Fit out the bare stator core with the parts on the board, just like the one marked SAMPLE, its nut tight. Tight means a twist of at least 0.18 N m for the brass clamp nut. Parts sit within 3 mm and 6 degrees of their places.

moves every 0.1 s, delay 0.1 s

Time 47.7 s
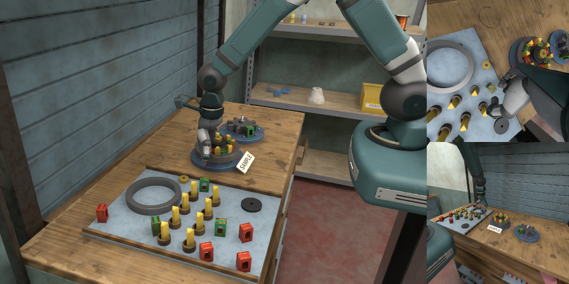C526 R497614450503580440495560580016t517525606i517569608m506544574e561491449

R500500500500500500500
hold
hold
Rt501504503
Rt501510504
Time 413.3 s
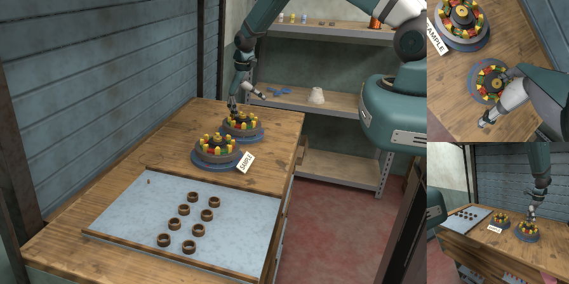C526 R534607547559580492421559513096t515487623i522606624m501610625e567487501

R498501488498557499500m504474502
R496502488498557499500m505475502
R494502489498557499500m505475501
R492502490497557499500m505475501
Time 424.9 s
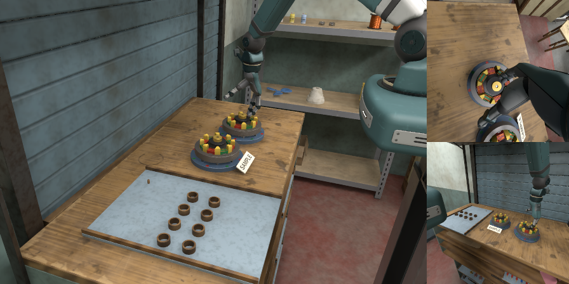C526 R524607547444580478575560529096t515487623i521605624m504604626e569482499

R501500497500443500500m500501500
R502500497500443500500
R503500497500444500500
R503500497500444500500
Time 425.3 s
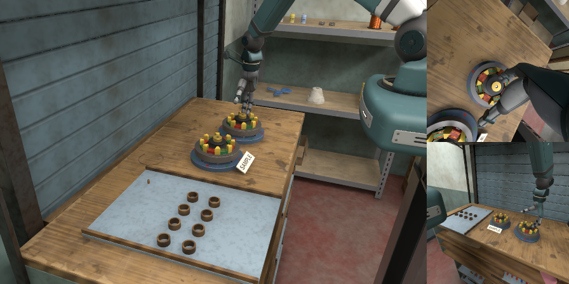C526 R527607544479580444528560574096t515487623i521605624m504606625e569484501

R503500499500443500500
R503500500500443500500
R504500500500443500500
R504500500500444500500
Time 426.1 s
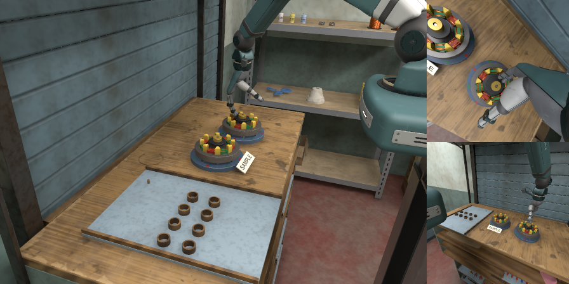C526 R532607546558580484423560521096t515487623i521605624m504606625e566488501

R501499503500443500500
R500500503500444500500
R499500504500443500500
R499500504500444500500
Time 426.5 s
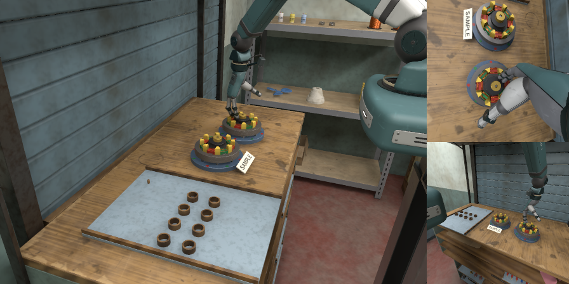C526 R532607549550580533433560456096t515487623i521605624m504606625e564487499

R499500503500444500500
R498500502500443500500
R497500502500443500500
R497500501500447500500
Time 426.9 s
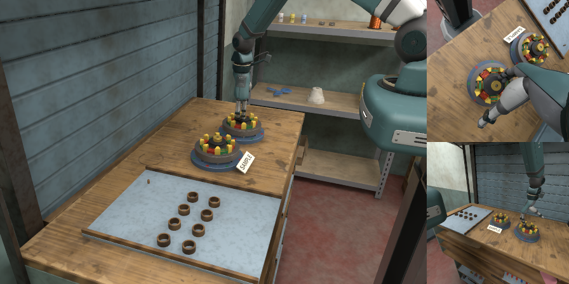C526 R530607552509580560488560421096t515487623i521605624m504606625e565484497

R498500501500467500500
R498499502500488500500
R498500507
R497500512
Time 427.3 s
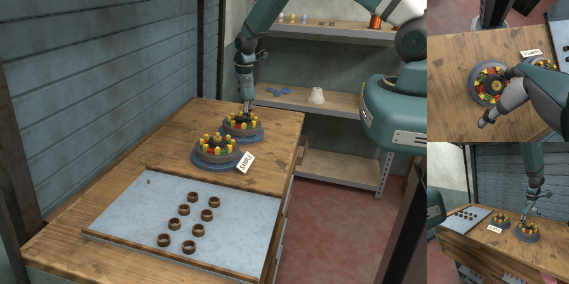C526 R528607552485580558520560423096t515487623i521605624m504606625e565483497

R498500509
R500500504500504500500
R504500502501523500500i500498501
R507500501501544501500m501496501
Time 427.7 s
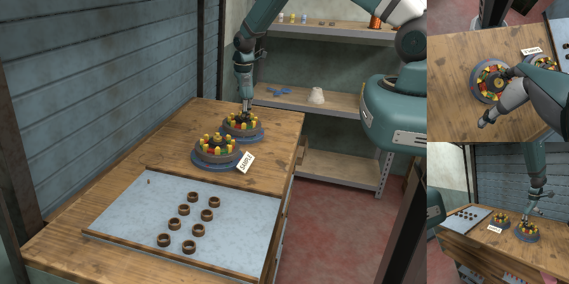C526 R528607555489580559515560421096t515487623i521608623m504609625e565485498

R508501499501555501500i500497501
R508501498500558500500m500494501
R508500496500558500500i499497501m500494501
R507500495500558500500i499497501m500493501
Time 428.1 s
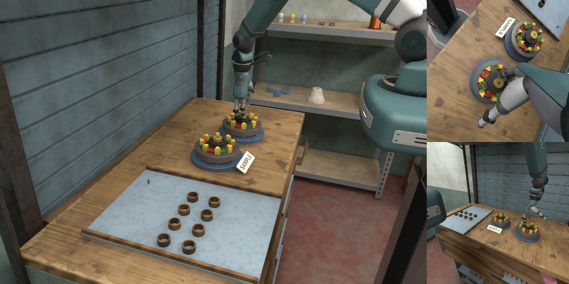C526 R533607553534580549456560434096t515487623i522607624m504610625e565486499

R505500493501558500500
R504501492501558500500i499496501m500492501
R503501491500558500500m499492502
R501500491500558500500i498496501
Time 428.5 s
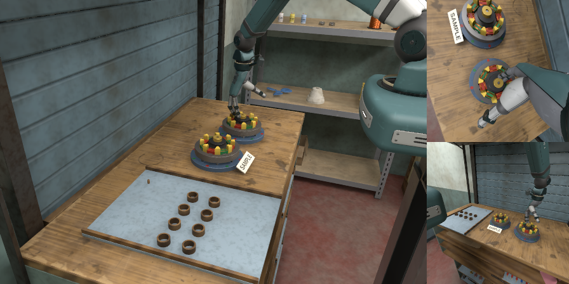C526 R535607548560580508421560489096t515487623i522607624m505608624e566487500

R499500491500558500500i498495501m499492502
R497500491500558500500i498494501
R495500491500558500500i499493502
R494500492500558500500i499492502m501493501
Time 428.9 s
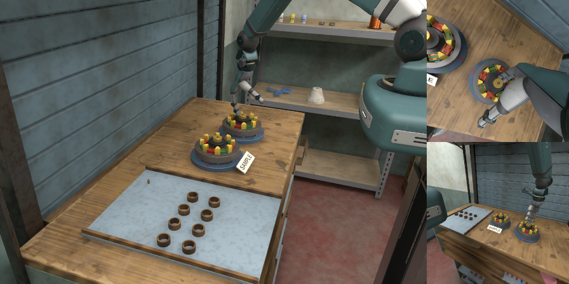C526 R533607543546580461439560552096t515487623i521605624m503606625e567486501

R493500494500557500500i499490503
R492500496499558500500i499489503
R492500498499558499500i499489503
R492500499499558499500i498488502
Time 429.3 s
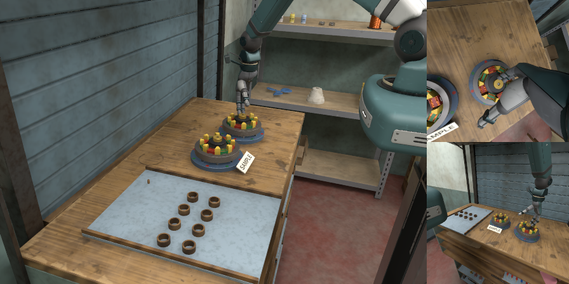C526 R528607541502580440497560580096t515487623i522602625m504606625e568484500

R493499500499558500500i498489502
R493499501500557500500i498489502
R494500503499558500500
R495500504499558499500i497491502
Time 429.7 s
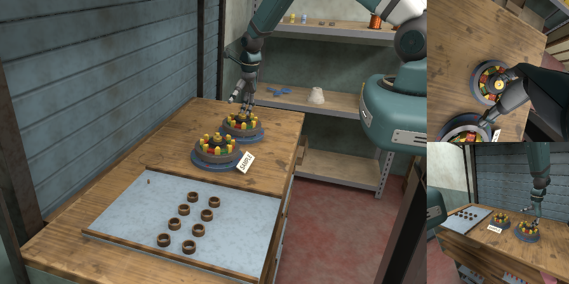C526 R523607544456580459557560556096t515487623i522598626m504607625e569483499

R497501504499558499500
R498502505499558500500i496495501
R499502505499558500500m499491501
R499502505499554500500i495496500
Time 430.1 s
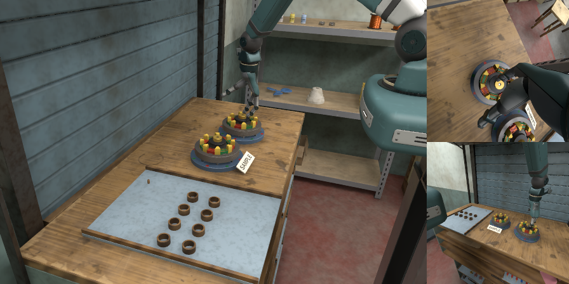C526 R522607550439579505579561495096t515487623i523596627m505608625e568482498

R498502502499535500500i495496500
R496502500500515500500i494497500
Ri494497500
hold
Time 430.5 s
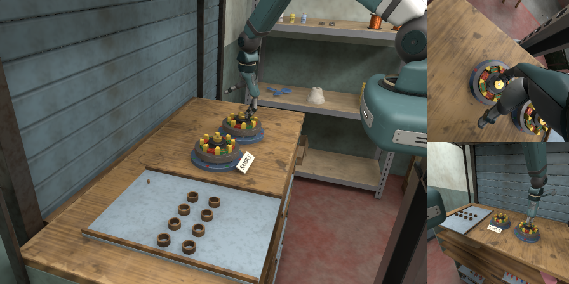C526 R524607552447580527571560463096t515487623i522597626m503606625e567483498

Ri494497500
Ri493496500m501492501
hold
hold
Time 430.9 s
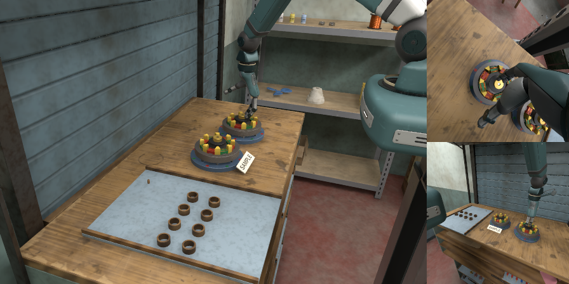C526 R523607552447580527571560463096t515487623i522598626m503606625e567483498

Rm502492501
Ri493494501
R496502499
R500502497m503493501
R503500495
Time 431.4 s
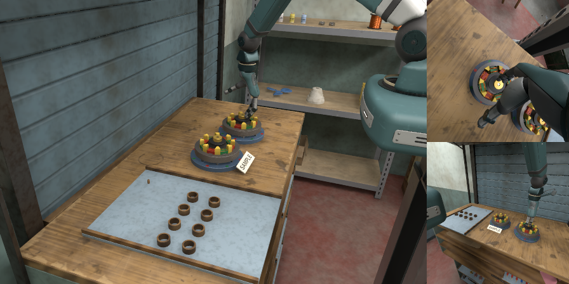C526 R524606552447580527571560463096t515487623i520597626m503605625e567483498

R503492495
R503485497501497501500i497499499m501499500
R504486499503485502500i503508499m500505500
R504491502506471503500i505513497m499506499
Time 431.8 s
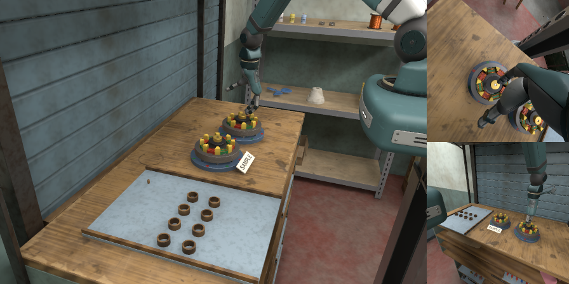C526 R525602550445579526572561467093t515487623i515592627m505600626e568479496

R504497503509461503500i505512498m499505499
R503499503511455502500i503506498
R503500502513452501500
R502500501514452499500i501503499
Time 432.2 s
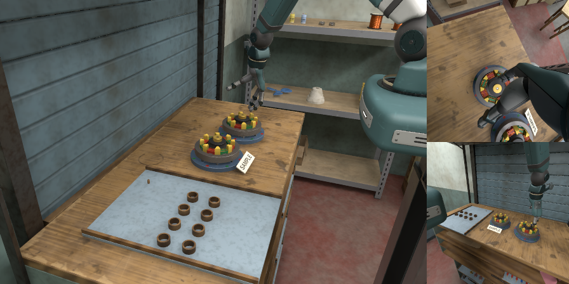C526 R526601550434575499573565521096t515487623i520603625m504606625e572475496

R500500501515453497500
R499499501516453496500
R499499501517453494500
R499499500518455493500
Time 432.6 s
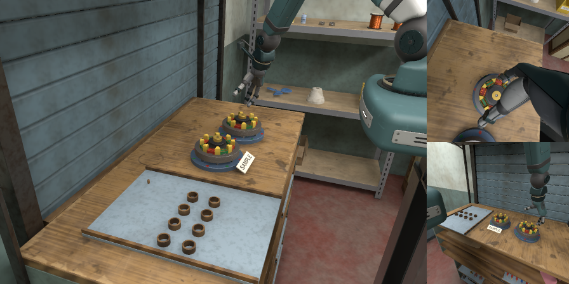C526 R527601550448581474541551576096t515487623i521604625m504606625e575474496

R498498499519455492500
R498498497519456490500
R498499496520457489500
R498500496522457488500
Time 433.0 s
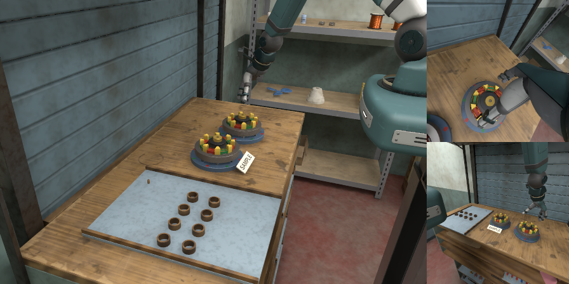C526 R528601550478594474486524596096t515487623i521604625m504606625e575473495

R498499495523458487500
R498500494523459486500
R498500493524460485500
R499502493525461485500
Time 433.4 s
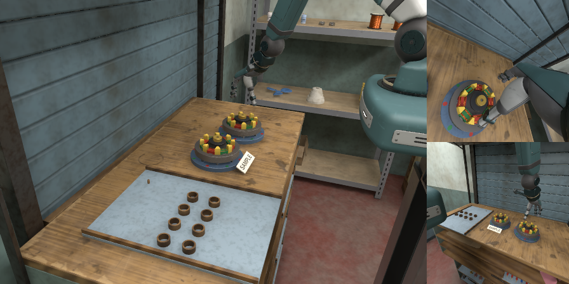C526 R528601549506600503433502574096t515487623i521604625m504606625e574471493

R500507493525464485500
R501512493522470486500
R500516496513482491500
R500516499505493497500
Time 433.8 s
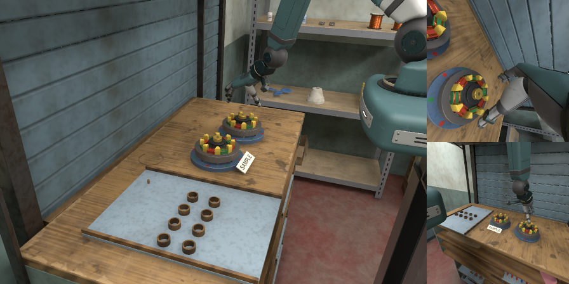C526 R528604547515590541406500535096t515487623i521604625m504606625e571473493

R500510500
hold
hold
R500499500500500500500
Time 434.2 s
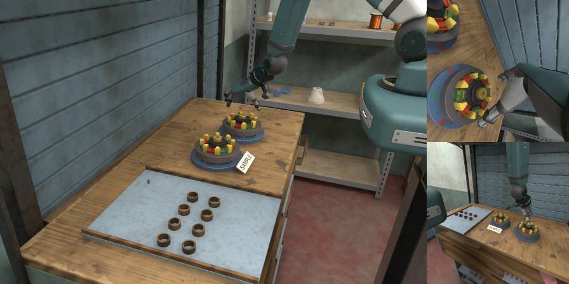C526 R528607547515589544405500532096t515487623i521604625m504606625e569476494

R500500500
Ri499501499m500490500
Ri497501499m500466493
Ri495502499m501445471
Rm502449457
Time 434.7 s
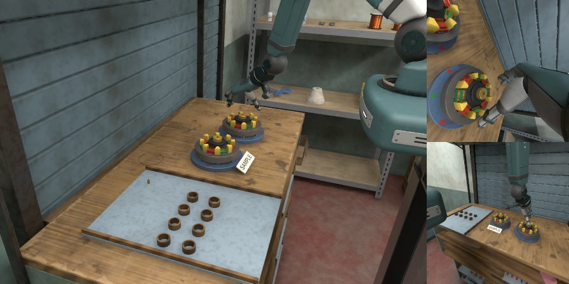C526 R528607547515589544405500532091t515487623i519602625m504584622e569476494

Rm502471461
hold
Ri499500500m501498492
Rm500499494
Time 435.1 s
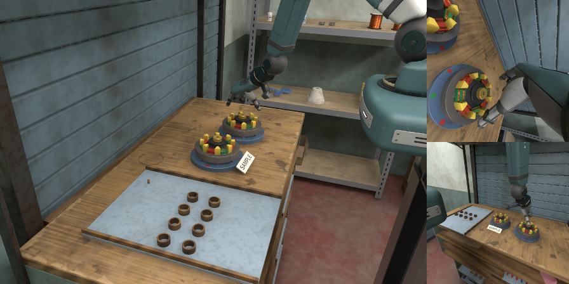C526 R528607547515589544405500532072t515487623i516606624m506544579e569476494

Rt500508502i499493502
R500502500t500512502i500489502
R500504500t500511501i500489501m500500499
R500505500t500512500i500488500
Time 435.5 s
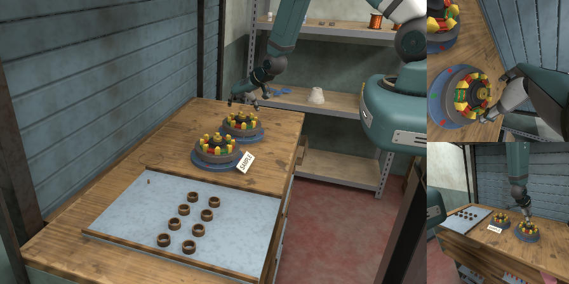C526 R528608547515589544405500532059t515496625i515597626m506543575e569477494

R500504500t500509500i500490500
R500504500t500511500i500488500
R500505500t500511500i500489500
R500505499t500510500i500489500
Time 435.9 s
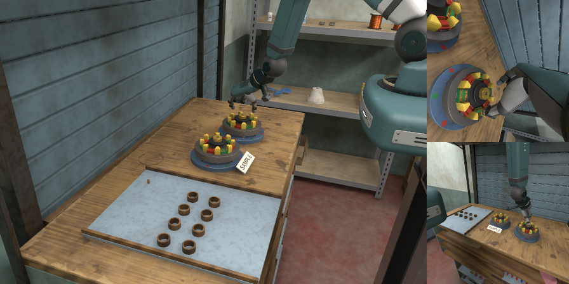C526 R528609547515589544405500532043t515506625i515586626m506543574e568478495

R500504499t500509500i500494500
R500504500t500508500i500495500
R500505500t500503499i500493499m500500499
R501505500t500499500i500498500m500501500
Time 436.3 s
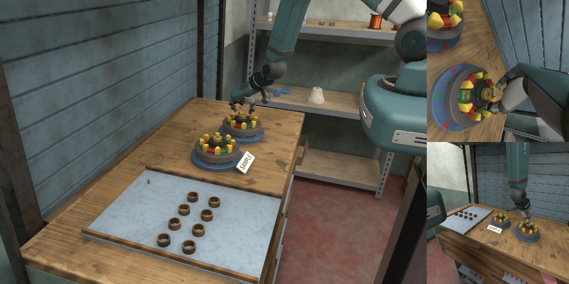C526 R528612547515589544405500532026t515519625i515575626m506543574e567480496

R500505500t500505499i500493499m500500499
R500504500t501518496i502483496m500500497
R500504500t500502500i500498500m500500501
R500504500t500498501i499506501m500500501
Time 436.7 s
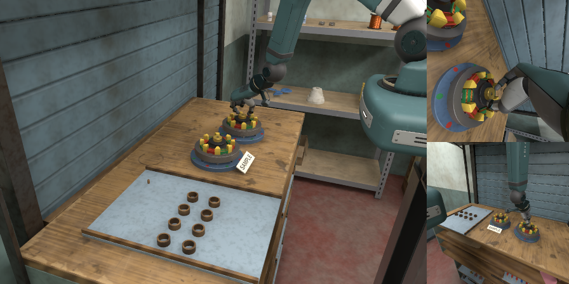C526 R529614547515589544405500532010t516528623i516563624m506543572e567481497

R500505500i498512502
R500506500t500496501i499509501
R500505500i500502500
hold
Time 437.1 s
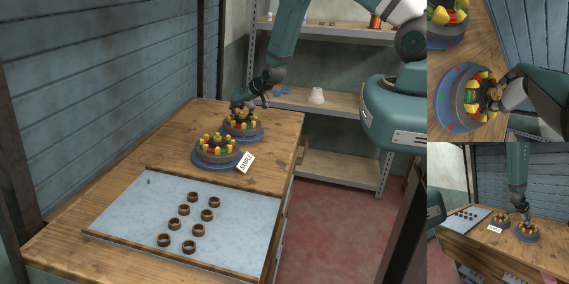C526 R528616547515589544405500532022t515522625i515574625m506543574e566483498

hold
Ri500499500
hold
Rt500506500i500495500
hold
Rt500506500i500495500
Rt500503499i500497499
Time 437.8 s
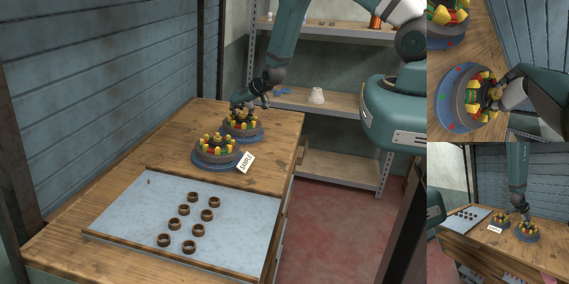C526 R528616547515589544405500532018t515524625i515571626m506543574e566484498

Rt501518495i502482495m500500498
Rt503532488i505469488m500500497
Rt504540483i506461483m500500497
Rm500500497
R500501500498502501500t505536484m500500497
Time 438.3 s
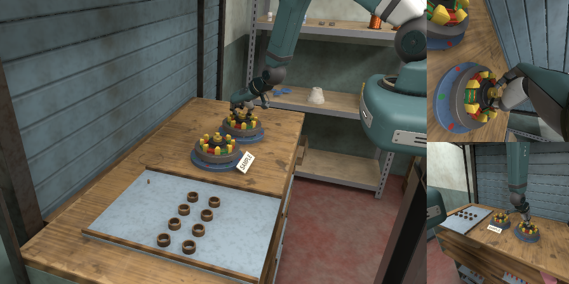C526 R529616547515589544405500532010t515529624i519565624m506544571e566483498

R500500501493508503500m500500497
R500499503488514505500m500500497
R501499504486518507500m500500497
R501499504485520509500
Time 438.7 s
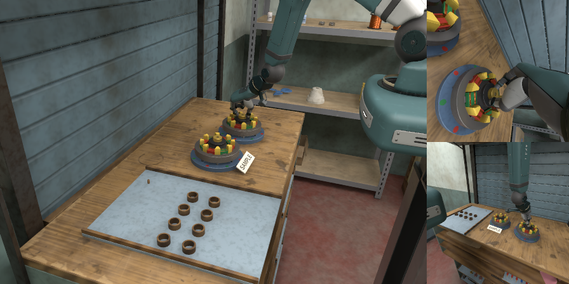C526 R528616547515593533409500542009t512530624i517564624m506544568e567483498

R501500504486522510500t508536483m500500497
R502500504487523511500
R503500503488524512500
R503500503489524512500m500501498
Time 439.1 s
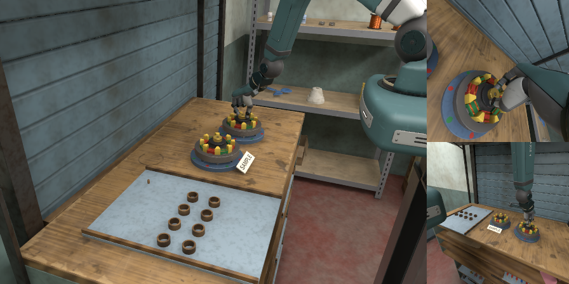C526 R528616547508599509427500569009t512530624i518564624m506544565e568482499

R503500502490523513500
R503500502492523514500
R503501502494521514500t509534484
R503501501495516511500t508527489i502474489m500501499
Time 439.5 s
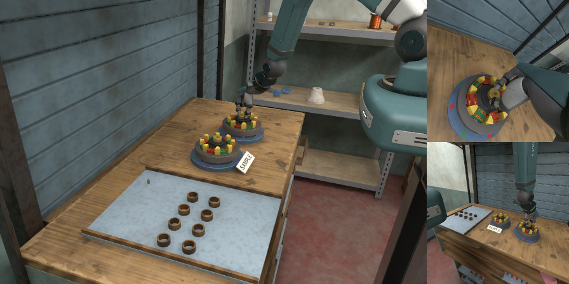C526 R529616548489599494455500589009t512530623i518565624m506545563e570482500

R501500501498508506500t508529488i502472488
Rt509533486i504469486
Rt508536483i504467484
R499500500500500500500m500500501
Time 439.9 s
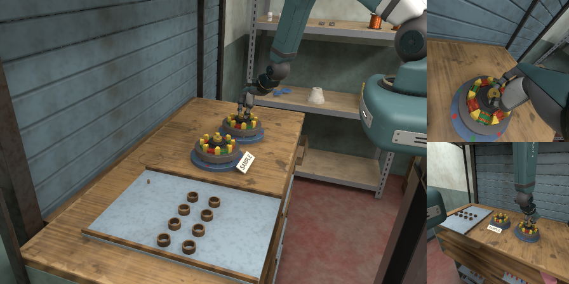C526 R529616548478597492469500595010t514530624i520564625m506546562e571483501

hold
hold
Rt507533485i504470486
Rt507527489i503475490
Rt506523491i502479492
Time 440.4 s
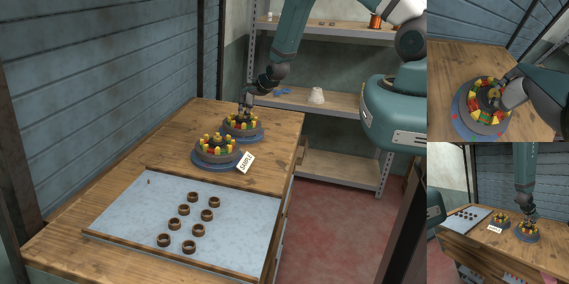C526 R529616548478597492469501595010t513530624i517565624m506546563e570483501

Rt506517495i501485495m500500499
Rt505515496i502487497
Ri502487496
Rt504517495i502486496
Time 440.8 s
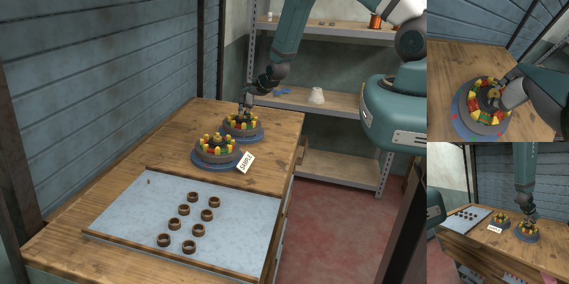C526 R529616548478597492469500595012t514529624i516565625m506546562e570483501

Rt504516495m500500501
Rt503512497i501490497
Rt501504499i500496499m500499500
Rt500499500i500501500m500500499
Rt500497500i500503500
Rt500495500i500505500
Rt501493500i500507500m500499505
Rt501493500i500504500m500500507
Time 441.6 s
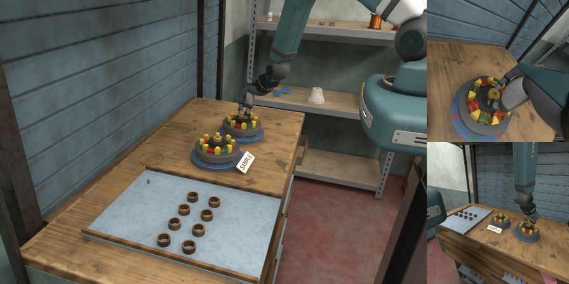C526 R529616548478597492469500595017t514525624i516569625m506545562e571483501

Rt501494501m500498509
Rt501498501m500499507
Rt500501500m500499505
Rt500502500i499500501m500500503
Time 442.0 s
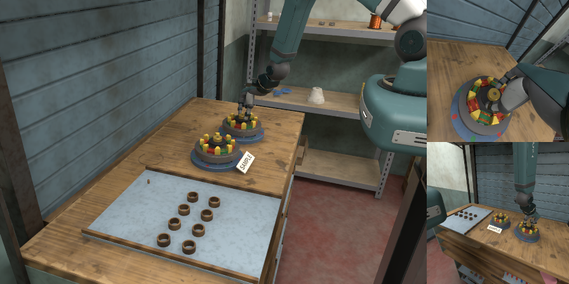C526 R529616548478597492469500595024t515519625i516573625m506543571e570483501

Rm500500502
hold
R500500500500499499500
R499500500502493495500
R498500500504486491500
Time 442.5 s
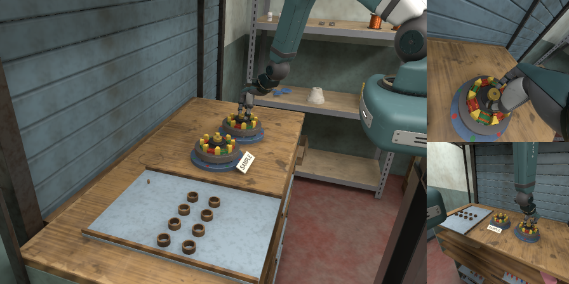C526 R529616548480598492467501594022t515521624i515573626m506543574e570483501

R497500499508478486500
R496500499511471482500
R496500498514467481500
R497500496516467483500
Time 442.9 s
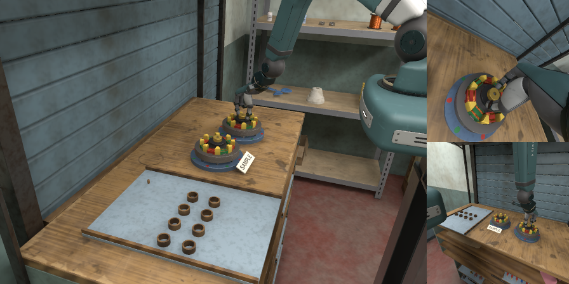C526 R529616548503600503436500577023t515521625i515573626m506543574e569482500

R498501495519469485500
R499501495520471487500
R499501496517478490500
R500501497512485494500
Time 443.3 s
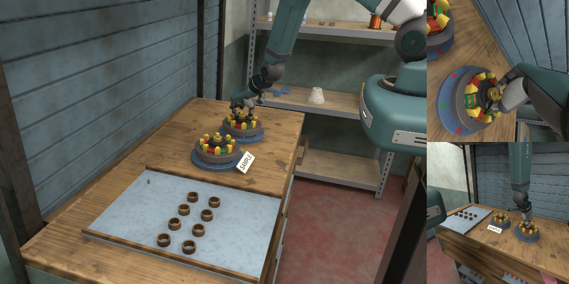C526 R529616547515593534409500542022t515521625i515573626m506543574e567483498

R500501499507492497500
hold
R500500500
hold
